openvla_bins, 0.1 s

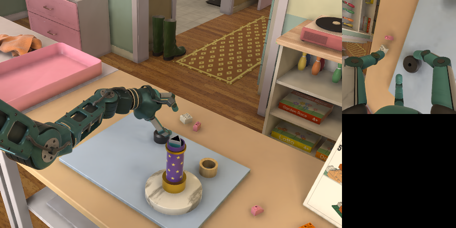R -19 18 1183, 49 44 76, -63 77 -4, 74, tips 0 -46 152, 39 23 152, -39 23 152. Camera 1519, 3 -83 -56

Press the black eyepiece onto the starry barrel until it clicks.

127 134 132 128 128 128 129 128 128 128 128 128 128 128 128 128
